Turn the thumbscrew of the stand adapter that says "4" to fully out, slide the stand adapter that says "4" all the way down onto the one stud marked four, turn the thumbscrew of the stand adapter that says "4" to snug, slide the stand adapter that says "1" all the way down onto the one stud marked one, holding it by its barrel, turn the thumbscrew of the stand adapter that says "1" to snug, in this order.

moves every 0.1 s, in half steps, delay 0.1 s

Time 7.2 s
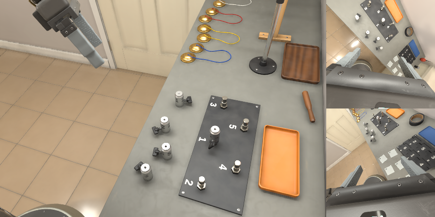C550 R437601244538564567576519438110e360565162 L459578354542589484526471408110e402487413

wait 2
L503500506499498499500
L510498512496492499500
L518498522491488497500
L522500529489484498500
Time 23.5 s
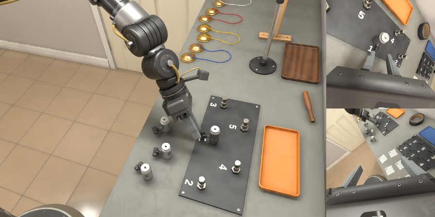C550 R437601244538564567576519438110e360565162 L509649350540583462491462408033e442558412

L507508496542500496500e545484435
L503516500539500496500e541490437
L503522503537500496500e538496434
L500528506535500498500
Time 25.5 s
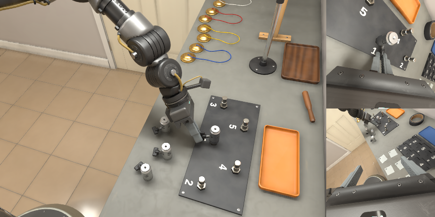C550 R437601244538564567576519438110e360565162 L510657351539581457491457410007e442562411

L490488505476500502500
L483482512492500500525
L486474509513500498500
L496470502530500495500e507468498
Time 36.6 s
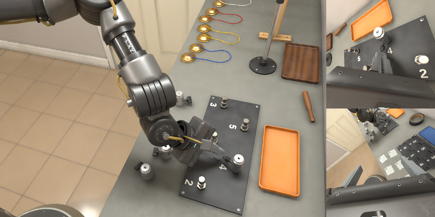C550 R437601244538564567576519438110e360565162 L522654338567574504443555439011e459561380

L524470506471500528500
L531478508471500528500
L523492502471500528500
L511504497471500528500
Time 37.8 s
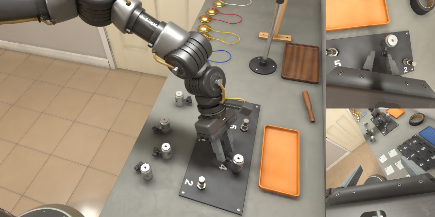C550 R437601244538564567576519438110e360565162 L526656337524588458433484428032e457564386

L490502493505500494500
L493498496514500488500
L500498500522500480500
L501500501528500474500e503484500
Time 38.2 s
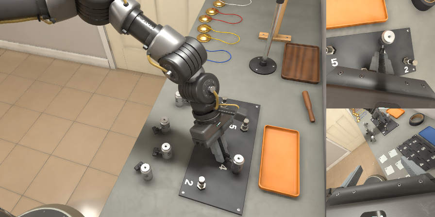C550 R437601244538564567576519438110e360565162 L524657336530589464432493427008e456564387

L503500503529500472497
L503498503529500472500
L503498503530500471503
L501498501529500472500
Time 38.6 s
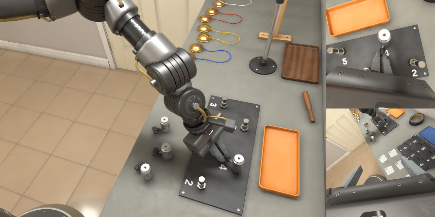C550 R437601244538564567576519438110e360565162 L525657336547587483434522429005e457561386

L503498500529500472500
L501498501529500472500
L501496501529500472500
L494492503523500478500
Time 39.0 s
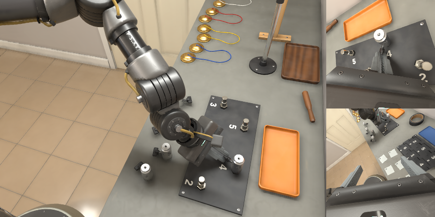C550 R437601244538564567576519438110e360565162 L525657337564577500441549436007e458562382

L482486505
L479480505497500503525e496482516
L489472503483498515500e492474531
L506470503475500523500e490470537
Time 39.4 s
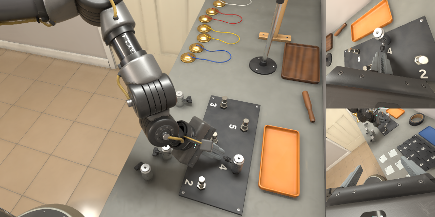C550 R437601244538564567576519438110e360565162 L523654337567574504443555439007e459561381

L524470506471500528500
L531478508470500529500
L523492502470500529500
L510500498477500522500
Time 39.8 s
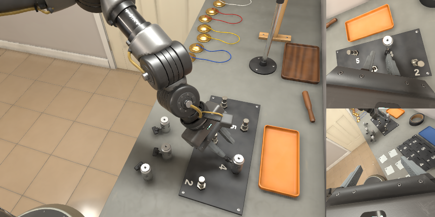C550 R437601244538564567576519438110e360565162 L527649338552585488435529430032e457556387

L503500497
hold
hold
L500508497488498510500
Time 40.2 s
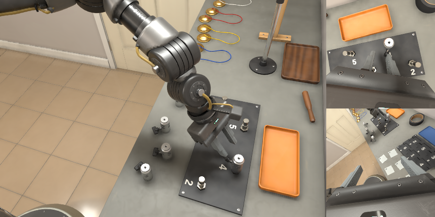C550 R437601244538564567576519438110e360565162 L528649338546587481433519428032e457557388

L500518497477494522500
L498522496474496525500
L497524494475498523500
L496528496478500520500
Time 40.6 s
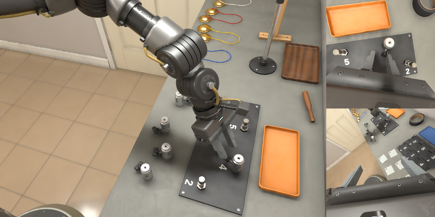C550 R437601244538564567576519438110e360565162 L527652337534589468434499425032e456559388

L496530496482498516500
L491524495489498509500
L487518493496500502477
L487506493504500496500
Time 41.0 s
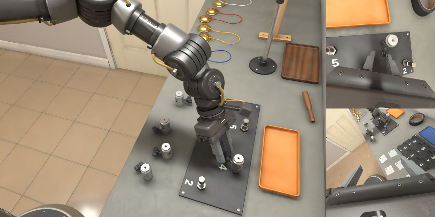C550 R437601244538564567576519438110e360565162 L526657336525587459435483426032e457564386

L491500495511500491500
L496498499519500482500
L500498500525500477500
L503500503530500474500
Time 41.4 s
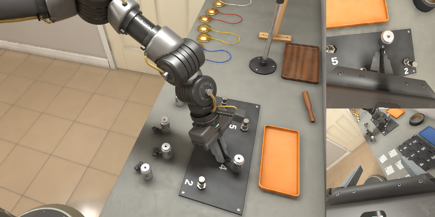C550 R437601244538564567576519438110e360565162 L524657335533588467434497425008e456564387

L503500503530500474500
L501498501530500474500
L501498501530500474500
L501498501530500474497e510498471
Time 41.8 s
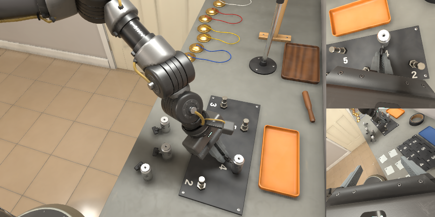C550 R437601244538564567576519438110e360565162 L525657336550586487436526427008e457562386

L503498503530500474500
L503498503530500474500
L500496500528500474500
L489490503518500484503
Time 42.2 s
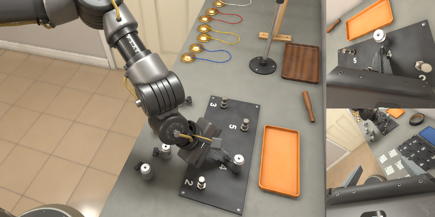C550 R437601244538564567576519438110e360565162 L525657337565576504444552436006e459563380

L479484505504500496527
L479474505489500509500
L487464502477500519500
L511466505471500525500
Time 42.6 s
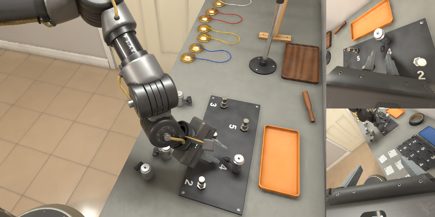C550 R437601244538564567576519438110e360565162 L522653337566575504444552436033e459561380

L530474509471500528500
L531486505471500528500
L520498499470500526500
L507508496470500526500
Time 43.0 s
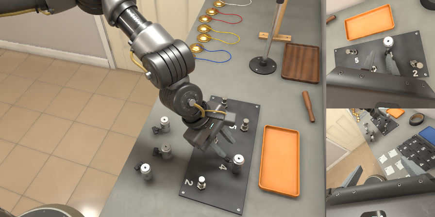C550 R437601244538564567576519438110e360565162 L527649338550586487437526427033e457558387

L501516496470500526500
L498520496471500525500
L496524496474502522500
L496528496479500519500
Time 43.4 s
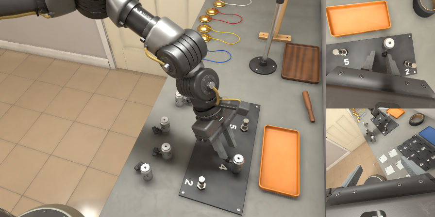C550 R436601244538564567576519438110e360565162 L527651337534588468434498424033e456561388

L494532497484500517500
L491524495489500509500
L487518493497500503476
L487508493504500496500
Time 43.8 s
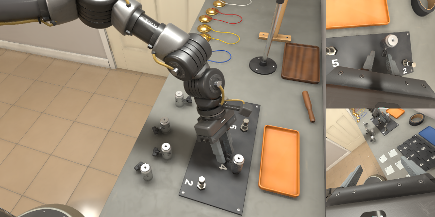C550 R437601244538564567576519438110e360565162 L526657336525587459435484426033e456565386

L490500493510500490500
L496498499519500482500
L500498500526500478500e501478499
L503498503530500474500
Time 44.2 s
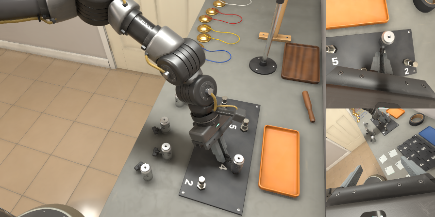C550 R437601244538564567576519438110e360565162 L525657336533588467434497425007e456565388

L503498503530500474500
L503498503530500474500
L503496503530500474500
L504496501530500474500
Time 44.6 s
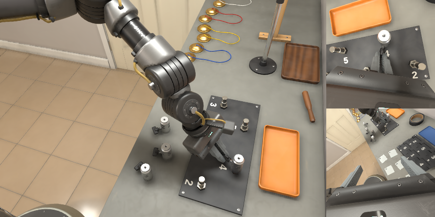C550 R437601244538564567576519438110e360565162 L525657336550586487437526427008e457562385

L504496501528500474495
L504496501525502477493
L501498501522502480500
L503496500518500484500
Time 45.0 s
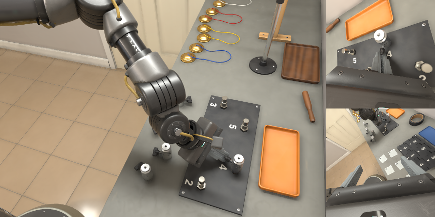C550 R437601244538564567576519438110e360565162 L526657337564577503443550435005e459563380

L503498500514500488500
L503498500508500491500
hold
hold
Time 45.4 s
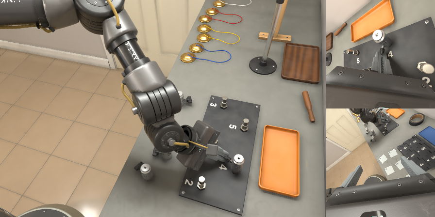C550 R437601244538564567576519438110e360565162 L526657337569572508447558439006e459564377

L501498501503500497514
hold
hold
hold
L497496497
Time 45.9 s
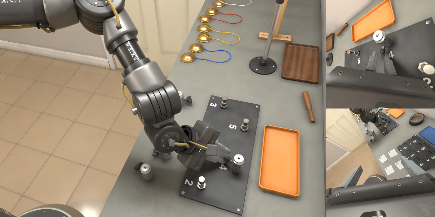C550 R437601244538564567576519438110e360565162 L526656337570571509447559439020e460564377

L489478498
L480454498499496501524
L472432498493490504500e500458517
L463420501486482506500
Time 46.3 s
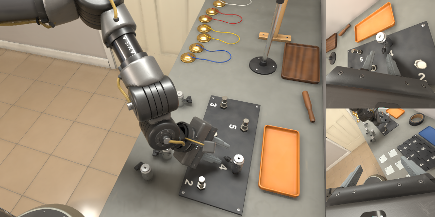C550 R437601244538564567576519438110e360565162 L523650336569572510448559438041e459562379

L455428524482474508500
L453448552480470509500
L455474571479470511500
L460494578478470512500
